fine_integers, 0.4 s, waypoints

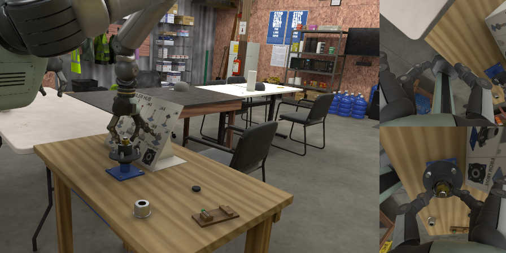R 448 -77 131, -1 1 -100, 94 -35 -1, 36, tips 0 -28 144, 23 100 131, 0 26 146, -23 101 131. L 453 321 235, -1 0 -100, 41 -91 0, 47, tips 0 33 145, 23 -102 129, 0 -32 147, -23 -102 129. Base. Camera -287 -749 459, 84 48 -27, 51 -86 6
44804,-7651,13078,-25732,-17833,33,3585,0,-2773,14443,2303,10014,13140,0,2582,14611,-2303,10068,13095,45306,32059,23461,-30684,-6614,179,4741,0,3320,14475,2303,-10222,12893,0,-3191,14692,-2303,-10223,12892,0,0,0

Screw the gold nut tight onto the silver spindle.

44818,-7644,12977,-26894,-16112,-50,2065,0,-2299,14444,2303,10316,12847,0,1963,14615,-2303,10219,12938,45315,32065,23468,-30683,-6616,179,4802,0,3365,14477,2303,-10228,12885,0,-3230,14687,-2303,-10229,12884,10,11,3
